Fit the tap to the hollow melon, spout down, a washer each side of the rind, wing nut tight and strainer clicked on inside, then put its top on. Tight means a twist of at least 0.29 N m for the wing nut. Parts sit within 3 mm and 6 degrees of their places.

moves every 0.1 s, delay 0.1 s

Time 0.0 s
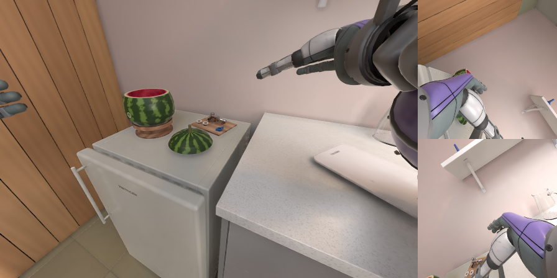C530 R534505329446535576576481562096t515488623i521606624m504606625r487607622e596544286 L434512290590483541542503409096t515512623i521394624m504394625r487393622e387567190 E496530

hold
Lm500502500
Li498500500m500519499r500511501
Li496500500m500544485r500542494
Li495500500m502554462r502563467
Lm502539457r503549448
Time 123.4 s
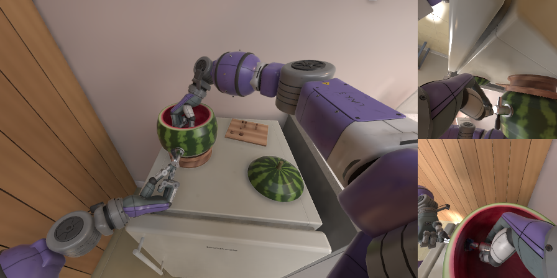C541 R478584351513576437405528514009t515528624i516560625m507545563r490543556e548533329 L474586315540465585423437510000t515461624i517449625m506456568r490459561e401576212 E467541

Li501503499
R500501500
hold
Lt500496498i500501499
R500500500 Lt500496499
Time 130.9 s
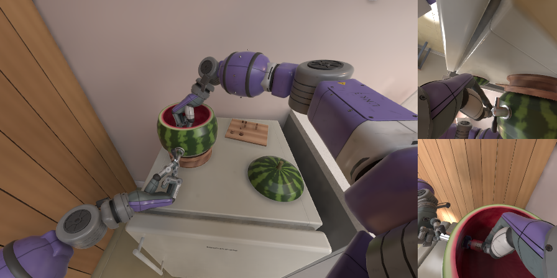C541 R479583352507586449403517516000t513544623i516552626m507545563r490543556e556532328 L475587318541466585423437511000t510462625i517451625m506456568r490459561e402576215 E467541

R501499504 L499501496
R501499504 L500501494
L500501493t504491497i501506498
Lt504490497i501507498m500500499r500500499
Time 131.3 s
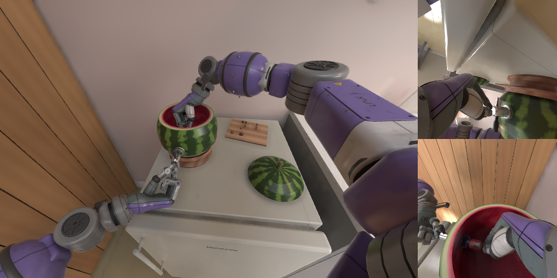C541 R479583353507585449403517515000t513543623i517551626m507545563r490543556e554532328 L475587317540466585423437511000t512461625i517452624m506456568r490459561e402576214 E467541

L499500498t504489496i501509497m500500498r500499498
Rt503512495i503483493m500501498r500501498 Lt504488496i501510496m500500498
Rt502503498i502493497m500501497 L500500499t504496499i500501500m500500501r500500501
Rt502500499i501496498m500499500r499500500 Lt504492498i500504499m500500503r500501503
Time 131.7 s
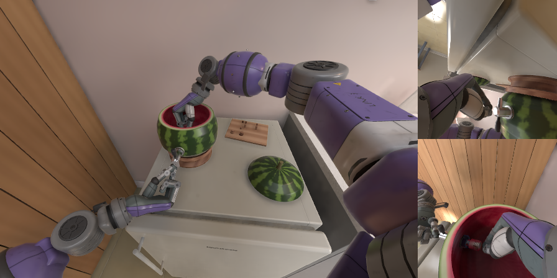C541 R479583353507585449403517515000t513543623i517551626m507546562r490544555e554532328 L475587316540466585423437511000t511460624i517452625m506456566r490458559e402576213 E467541

Ri500497499m500499504r500499503 Lt504494499i501503499m500500501r500500501
Rt501502499i500497499m500499505r500498504 Lt504496499i501502499
Rm500499504r500499504 Lt503499500i500498501m500500501r500501501
Rm500499503 Li500497501m500500504r500501503
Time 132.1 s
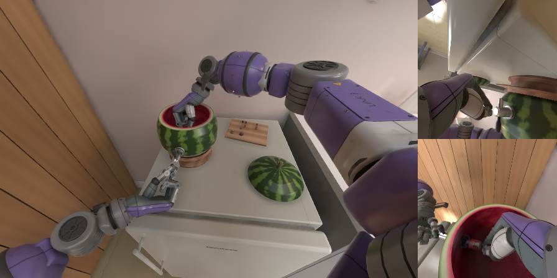C541 R479583353507585449403517515000t514540623i517552626m507545565r490542557e554532329 L475587316540466585423437511000t512461625i518452625m506456568r490458560e402576213 E467541

Rr500499502 Lm500500504r500501504
Rt501502499 Lt503496499i500501500m500500503
Lt502494498i500503499m500501500r500500501
Lt502494498i500504498m500500498r500500498
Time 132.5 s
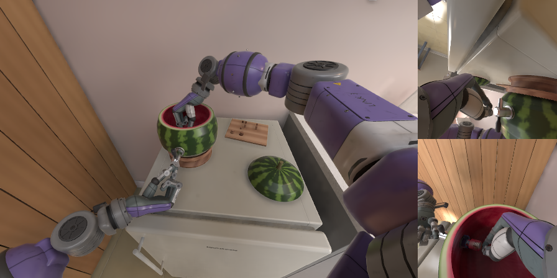C541 R479583353507585449403517515000t514540623i517551625m507544567r490541560e554532329 L475587316540466585423437511000t513460624i517449625m506456572r490459564e402576213 E467541

R500497500501499500500t501500500i501499500m500500501 L500500499t502497499i500502499r500500498
R502492500502499500500t500492501i499508502m500500503r500500502 L499500498t502506500i499492501m500500501r500500501
R505483500505498501500t500484501i498518501m500500506r500499505 L498501495t502515500i499482501m500500503r500500503
R511474499509496502500t500483501i497520500m500500506r500499505 L497502491t501517500i498480500m500500504
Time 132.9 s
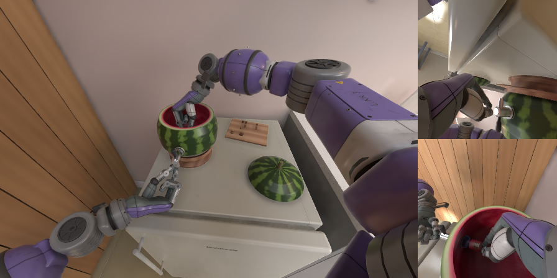C541 R480580354508587452402516514004t514532624i517559627m507543571r490541563e556530328 L475587315540466585423437511001t514466624i516442626m506457572r490460564e401576212 E467541

R517465497513494504500i499513499 L496503486m500500502
R524460495515494505500i499506499 L495503483t500506500
R529461493516493505500t501499500e539484487 L494503481
R533467492516493505500e541487483 L494504481
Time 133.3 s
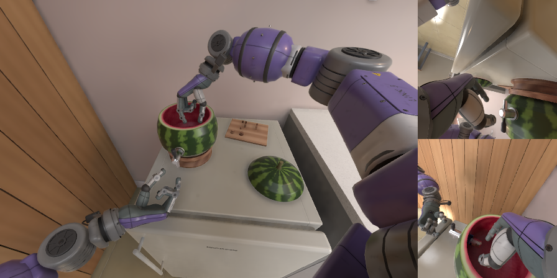C541 R488566353505595468401509509021t514522624i515572626m507544575r490540566e566526326 L473588309540466585423437511020t514478624i515428625m506456574r490459566e401576207 E467541

R534478491516493504500 L495504483
R536490492517493504500i500499500 L496503485t501499500
R537501491517492504500 L496502489
R538511490516493504500t500501500 L498501493
